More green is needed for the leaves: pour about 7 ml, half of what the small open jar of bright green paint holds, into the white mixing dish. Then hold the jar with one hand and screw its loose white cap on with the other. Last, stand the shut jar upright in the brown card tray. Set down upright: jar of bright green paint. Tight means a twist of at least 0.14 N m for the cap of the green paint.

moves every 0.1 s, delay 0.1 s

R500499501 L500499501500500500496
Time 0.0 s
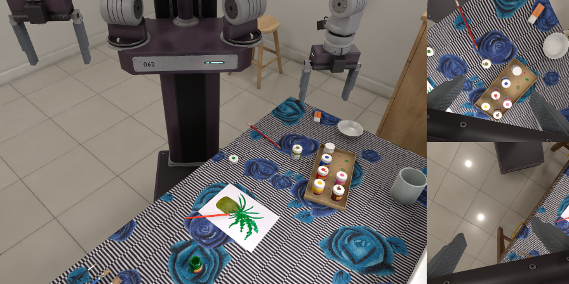C543 R411602427500600500600500505110e424536489 L576643449500600500600500506110e543541491

R504501497499500500500 L494497499500503503500
R509505492497499499493 L484494496500508507493
R517509485496498499500 L471490491498514513493
R525513477494497499500 L458486487496520519493
R531516471492496499494 L451483484493524522493
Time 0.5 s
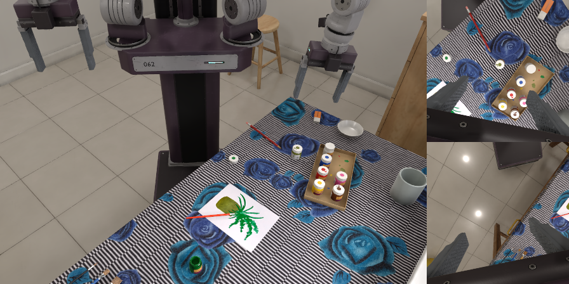C543 R418606421501600495600500508103e425537487 L565639445483599499598517487096e543541490

R534518468491496498500 L449481484490526524493
R536518467490496497495 L448481484487525524493
R537518466490496497500 L448481484484524524493
R537519466490495498494 L448481484480522523493
R537519466490495498500 L448480484477521522493
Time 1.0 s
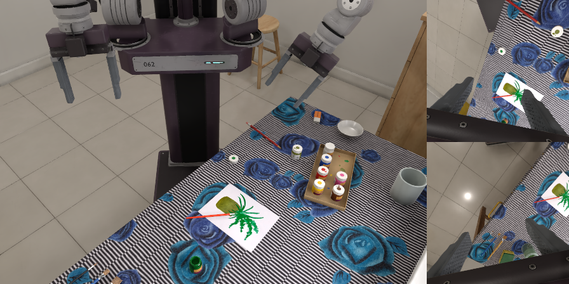C543 R437616403505598480599498516086e430540480 L539630436444583492569541440078e544543487

R537518466490496498494 L448480484475519521493
R537518466490496497500 L448480484472516521493
R537518466489495497495 L448480484469513520493
R537518466489495497500 L449480484467511518493
R537518466490496498494 L456483486471508514493
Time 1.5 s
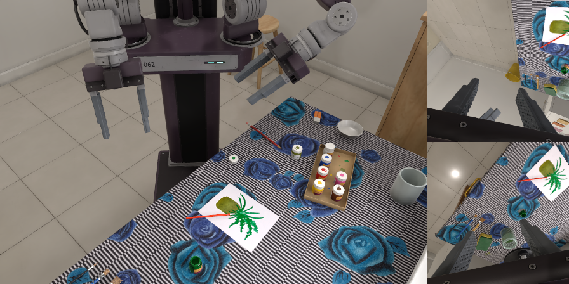C543 R457626386511593465597498524075e437547470 L512620426417551478536518408061e543545484

R537518466490496498500 L467487490477504510493
R537518465490496498494 L481492494486502506495
R537518466489495497500 L492496499
R536517467490495497496 L498499501498500501500
R533516469490496498493
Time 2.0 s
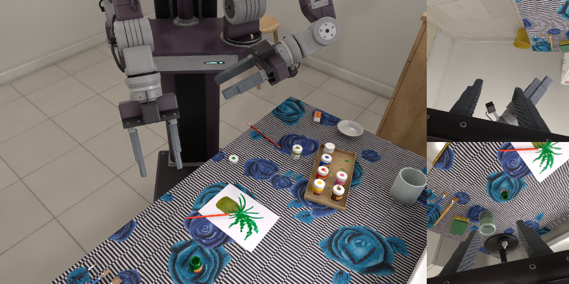C543 R479637366518585450595499532056e446559459 L503617423412537471531500405052e542545482

R528513474492497498500
R522510480493497498500 L499499501
R513505487
hold
R500499500
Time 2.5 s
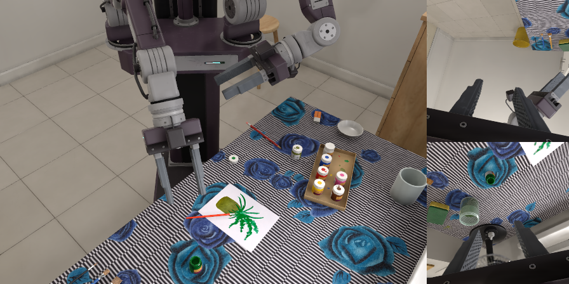C543 R487641359521581445594500535056e451569454 L503617423412537471531500405052e542545482

R499499501
hold
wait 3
R498499502 L498498502
R498498502
hold
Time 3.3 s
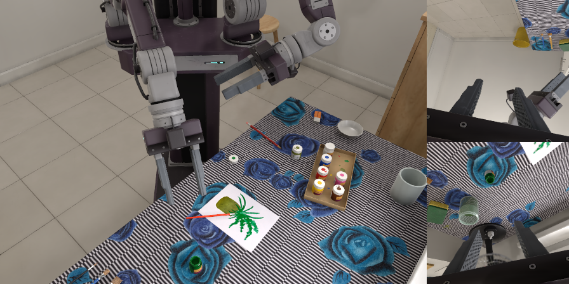C543 R487641359521581445594500535056e451569454 L503617423412537471531500405052e542545482

hold
hold
R499501501 L499501501
R499505501e500506500 L499505501e500506500
R499512501e500513500 L499512501e499513500
R499518501e500519500 L499518501e500519500
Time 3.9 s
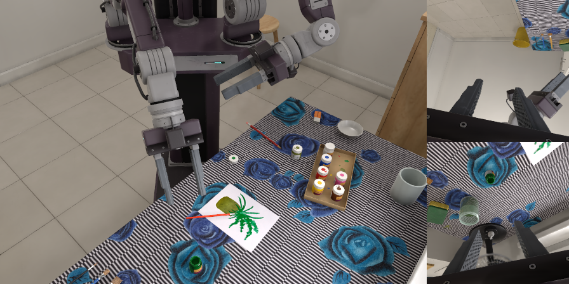C543 R487643359521581445594500535056e451571454 L503619423412537471531500405052e542548482

R499522501e500522500 L499523501e501522498
R499524501e500523499 L499524501e501523498
R500524501e500523499 L499523501e501523498
R500522501e500522500 L499521502e500522499
R499519501e500521500 L499519502e500521500
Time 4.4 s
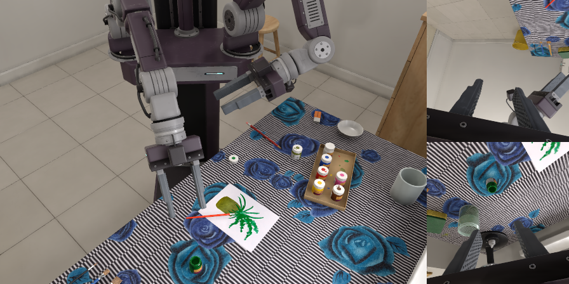C543 R487655359521581445594500535056e451583454 L503631423412537471531500405052e542559481

R499519501e500520500 L499519501e500521500
R499518501e500520500 L499519501e500520500
R499519501e500520500 L499520501e500521499
R499518501e500520500 L499519501e500520500
R499519501e500520500 L499519501e500521500
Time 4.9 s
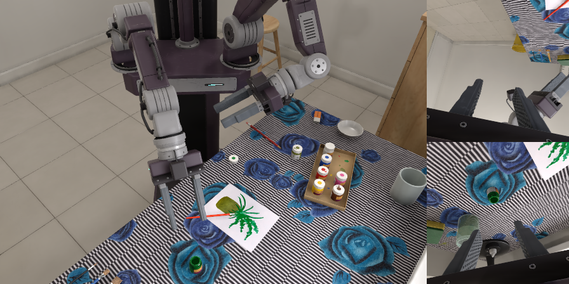C543 R487665359521581445594500535056e451593454 L503641423412537471531500405052e542570481

R499519501e500521500 L499519501e500521500
R499519501e500521500 L499519501e500521500
R500518501e500520500 L499518501e500521500
R500519501e500520500 L499519501e500520500
R499519501e500520500 L500519501e500520500
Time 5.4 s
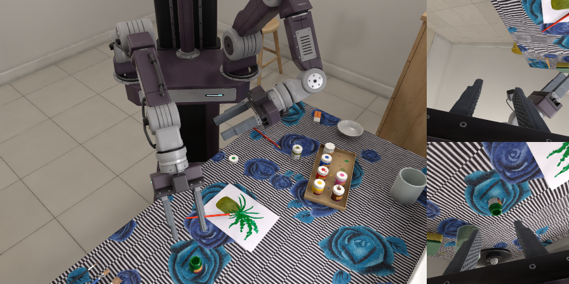C543 R487676359521581445594500535056e451604454 L503652423412537471531500405052e542580481

R499517501e500520500 L500517501e499520501
R499512501e499518501 L499513501e498518503
R500506501e500511501 L499507501e498511503
L499501501
hold
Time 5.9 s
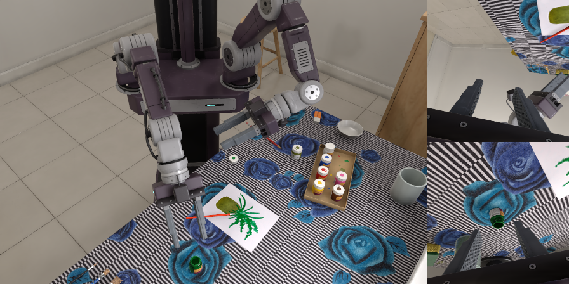C543 R487683359521581445594500535056e451611455 L503659423412537471531500405052e542587482

R499500501
hold
hold
R500505497
R502510493499500500497
R503516489
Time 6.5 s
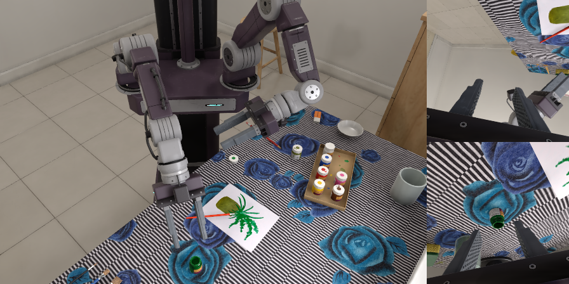C543 R487685358521581445594500535053e451613453 L503659423412537471531500405052e542587482

R504518487
R504519487
R504518488499500500497
R504513491
R502509494
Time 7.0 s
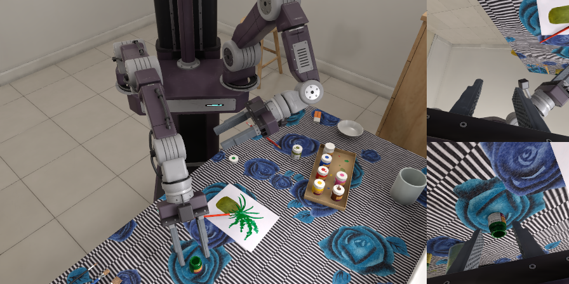C543 R490694351521580444594500535050e453628448 L503659423412537471531500405052e542587482

hold
R499501500
hold
R500499501500500499493
hold
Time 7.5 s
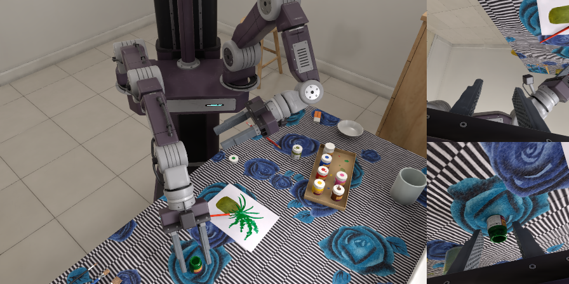C543 R490695350521580444594500535044e453630447 L503659423412537471531500405052e542587482

R499499501500500500493
hold
R499499501500500500493
hold
R499499501500500500493
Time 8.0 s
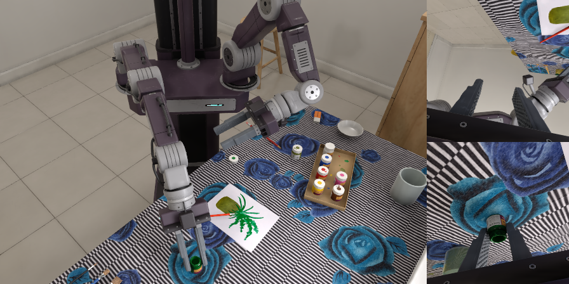C543 R490695350521580444594500535027e453631447 L503659423412537471531500405052e542587482

hold
hold
hold
R500491501500500500493
R500481501500500500504
R499471502
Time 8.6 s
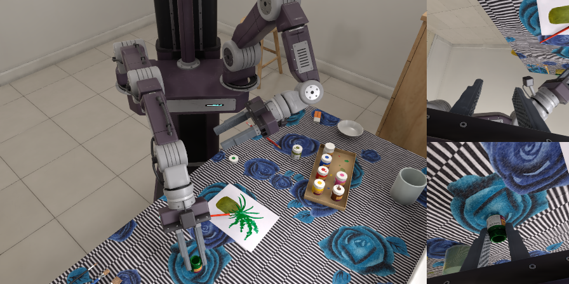C543 R490692350521580444594500535027e453630448 L503659423412537471531500405052e542587482

R499465504
R500460513
R501460524
R502467538500501500500
R502478548
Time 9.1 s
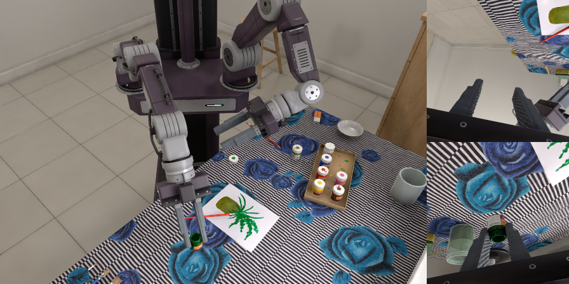C543 R491673361521580443594500535027e452609456 L503659423412537471531500405052e542587482

R502484553501501500500
R502486553501501500500
R503487553
R503488553501501500500
R503487553
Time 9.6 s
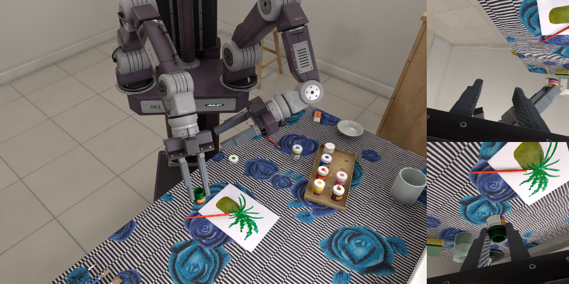C543 R492666386520579443594500533027e449587476 L503659423412537471531500405052e542587482

R503487553501501500500
R502488551
R502489547501501501500
R502490540
R502492533501501500500
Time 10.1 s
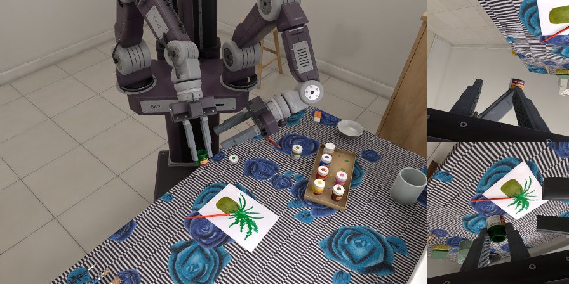C543 R493660412519580443595501532027e444578494 L503659423412537471531500405052e542587482

R502494525
R501496518
R500498509
hold
hold
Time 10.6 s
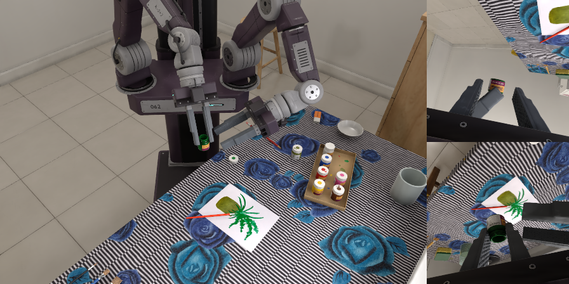C543 R493658418519580443595500532027e441576499 L503659423412537471531500405052e542587482

hold
hold
R500499501
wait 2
R500499500
hold
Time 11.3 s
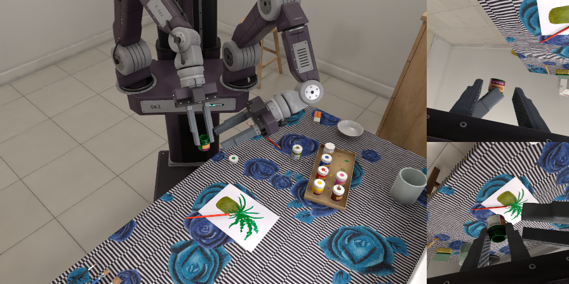C543 R494658418519580443595500532027e442576499 L503659423412537471531500405052e542587482

hold
L492503499
L485506496500500500497
L479509495
L478510494
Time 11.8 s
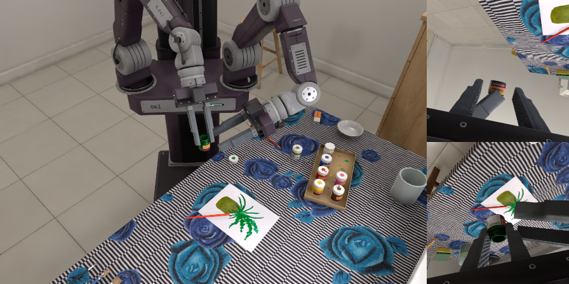C543 R494658418519580443595500532027e442576499 L499660422412537471531500405051e540588479

L482508495
R499499501 L487505497
L493502499
hold
hold
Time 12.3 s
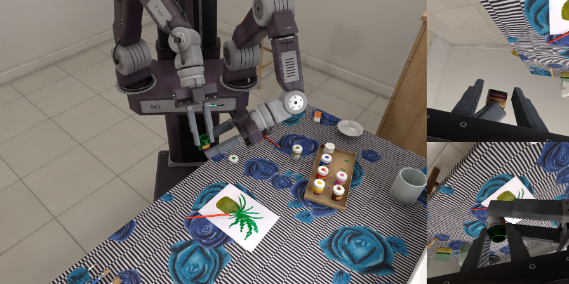C543 R494658418519580443595500532027e442576499 L492664420412537471531500405049e538589477

L500500501500500500493
hold
hold
L499499500500500499493
hold
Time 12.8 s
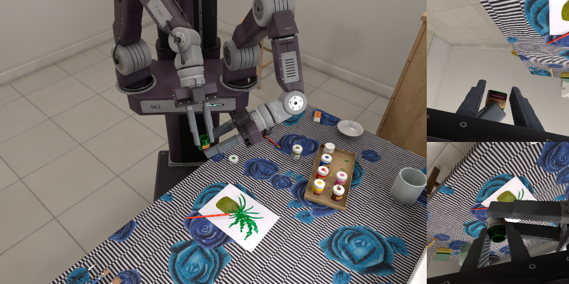C543 R494658418519580443595500532027e442576499 L492664420412538471531500405035e538589477

L499499501500500500493
hold
L500499501500500500493
hold
L500499501500500500493
L499499501500500500504
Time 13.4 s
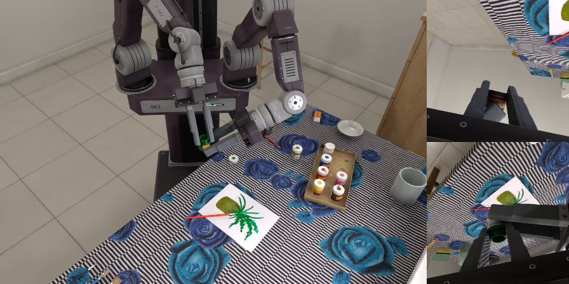C543 R494658418519580443595500532027e442576499 L492664420412538471531500405029e538589477

hold
hold
hold
hold
R499500501500500500516
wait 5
R500494502
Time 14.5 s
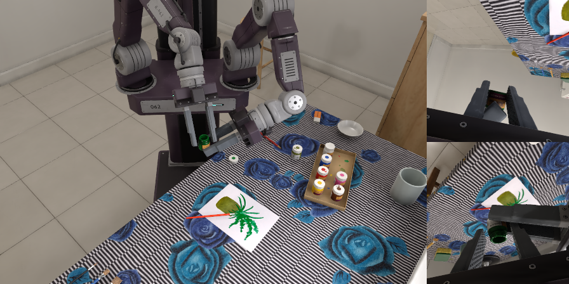C543 R494658418519580443595500532043e442576499 L492664420412538471531500405029e538589477

R499485504
R498476506
R497469507
R497468507 L504500503500499500500
R498473506 L511501506501497499500
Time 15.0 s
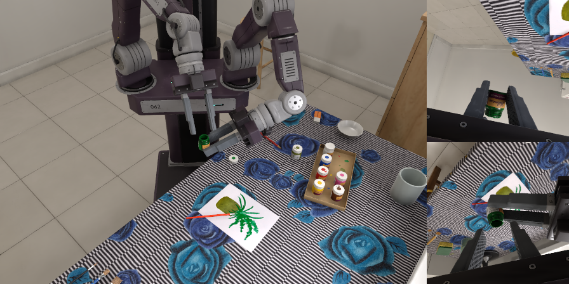C543 R493645421519580443595500532043e437575504 L493664420412538470532500405029e538589477

R500485506501499501500 L520503510502496498500
R502499506502497502500 L527505514503495497500
R505509506503494503500 L535507518504493496500
R508516508504491505500 L541509521505491495500
R510520510506489506500 L544509522505491495500
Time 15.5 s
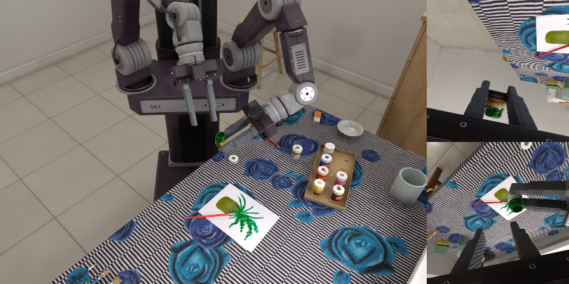C543 R495646424520583448592503539043e438575504 L508667428418544463543504410029e544586485

R511523512507487507500 L545510522505491495500
R512525512508486507500 L545510523505491494500
R513526513508485507500 L545510523506491494500
R513527514509485507503 L545510523506491494500
R513526513509485508500 L546510523505491495500
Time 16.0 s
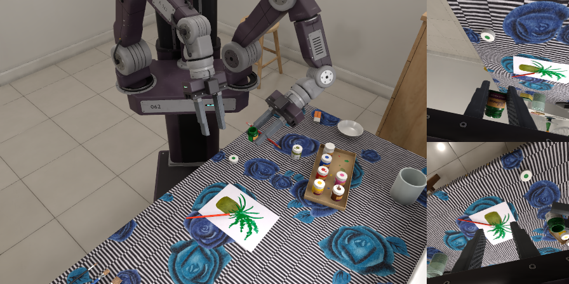C543 R502661431518593467577508564046e445578496 L534673441431555454559507420029e551584495

R513527513508484508500 L546510523505490495500
R513527513508484507500 L546510523506490494500
R513527514508485507500 L546510523506491494500
R512526513508485507500 L546510523505491494500
R512526513508485507500 L547510522505490494500
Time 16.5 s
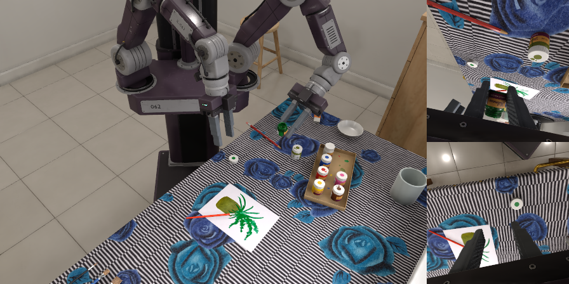C543 R509676438511598485554506584046e456584488 L559678453445565448573507432029e558585503

R512525513508486507500 L547510522506490495500
R511523512508487507500 L547510523506490495500
R510520510507488506500 L547510523505490494500
R508516508505490505503 L547510523505490494500
R505512506504493503500 L547509523506490494500
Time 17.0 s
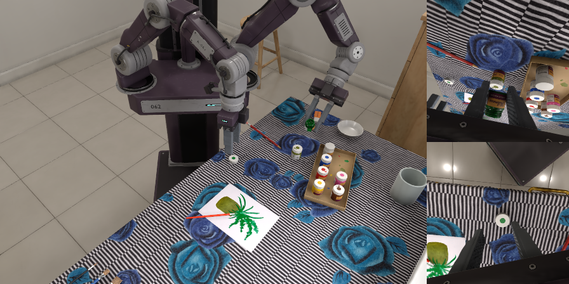C543 R514686443501600498536502593046e467594482 L581683464459573446584507445029e564588510

R503508504502496502500 L547509524506490494500
L547510523505490494500
L547510523505490494500
L546510523505490495500
L542508520505491495500
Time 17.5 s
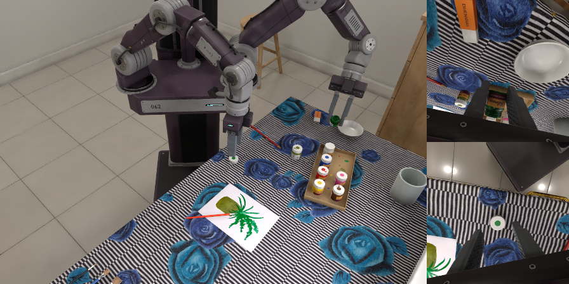C543 R515688444499600500533501595049e469596481 L605688477475581447592503461029e572594516

L536507517504492495500
L529505514503493496500
L521504510503495497500
L512502506502497498500
hold
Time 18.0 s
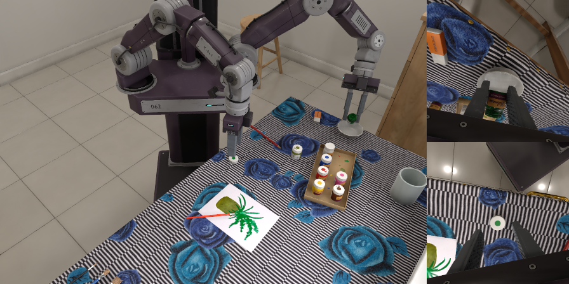C543 R515688444499600500533501594049e469596481 L618691483484585449596500471029e576598518

L501499501
hold
L499499500
hold
hold
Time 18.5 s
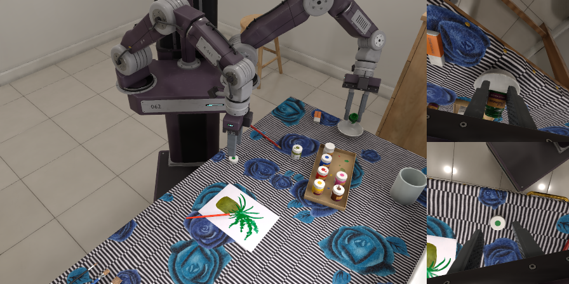C543 R515688444499600500533501594049e469596481 L619691483485585449596500471029e576598518

hold
hold
hold
hold
hold
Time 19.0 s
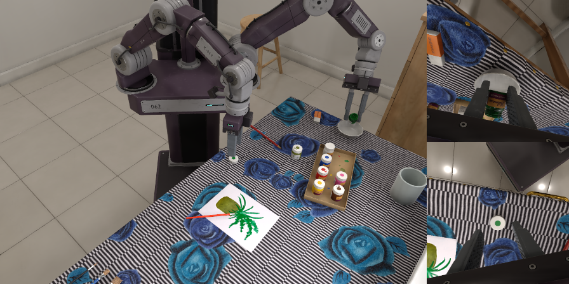C543 R515688444499600500533501594049e469596481 L619691483485585449596500471029e576598518

hold
hold
hold
R499508500 L499499501502500499500
R498517500500500500497 L500499501505500498500
